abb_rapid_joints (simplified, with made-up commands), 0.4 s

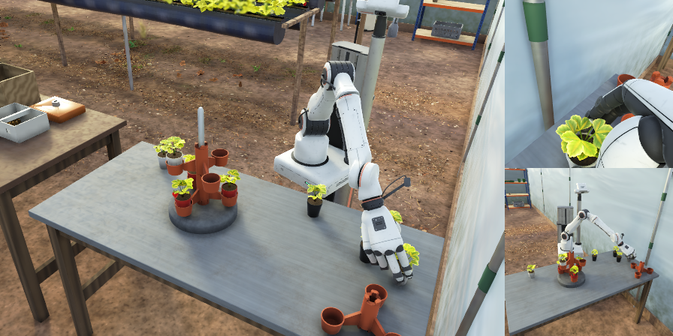R joints -52 31 90 33 24 -16, 439 653 67, -30 35 -89, 78 63 -1, 51, tips 21 30 177, 34 102 179, 9 102 178, -14 57 94, -30 56 85. Torso joints 336. Base. Camera 1424 971 967, -61 -59 -53, -72 70 4
MoveAbsJ [-51.9,31.0,89.8,32.9,24.0,-15.6], v10, fine, tool0;
g_MoveTo 51.1;
Set_thumb [21.2,29.7,176.9];
Set_index [33.9,102.0,178.5];
Set_middle [9.0,102.2,177.9];
Set_ring [-13.8,56.9,93.6];
Set_little [-30.5,55.7,84.9];
Set_torso [335.5];
Set_base [0.0,0.0,0.0];

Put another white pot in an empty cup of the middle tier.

MoveAbsJ [-51.9,31.0,89.9,33.0,24.0,-15.6], v10, fine, tool0;
g_MoveTo 34.8;
Set_thumb [22.2,39.2,174.9];
Set_index [32.8,95.8,177.4];
Set_middle [9.0,99.1,176.5];
Set_ring [-13.8,56.9,89.6];
Set_little [-29.5,55.7,80.9];
Set_base [0.1,-0.2,0.0];
